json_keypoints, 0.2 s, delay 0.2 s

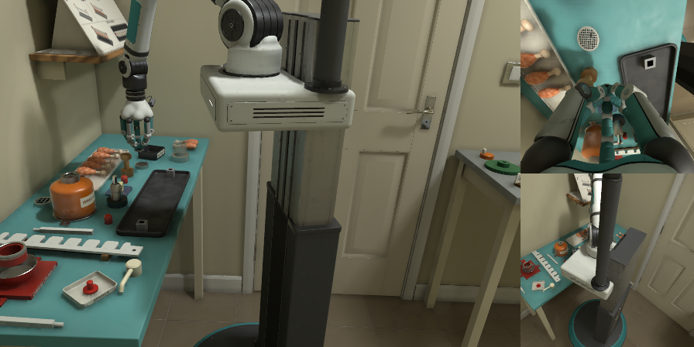R 341 -384 119, 0 1 -100, -12 99 1, 7, tips 0 -11 146, 10 -3 147, 7 9 146, -7 10 146, -12 -4 146. Base. Camera 272 965 591, -23 -89 -40, -97 23 5
{"arm": {"points": [340.9, -384.5, 239.4, 343.0, -397.0, 119.3, 339.7, -370.0, 119.5], "thumb": [0.0, -11.4, 146.2], "index": [9.8, -3.4, 146.6], "middle": [6.6, 8.8, 146.2], "ring": [-7.4, 10.0, 146.2], "little": [-12.0, -4.1, 146.4]}, "base": [0.0, 0.0, 0.000]}

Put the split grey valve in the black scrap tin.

{"arm": {"points": [320.7, -477.3, 217.5, 322.5, -487.3, 97.5, 319.7, -467.5, 97.5], "thumb": [0.0, 0.9, 138.9], "index": [-7.2, 2.6, 134.9], "middle": [-3.4, -4.2, 136.2], "ring": [2.0, -4.5, 135.3], "little": [5.0, 2.9, 134.4]}, "base": [-0.1, 0.1, 0.000]}
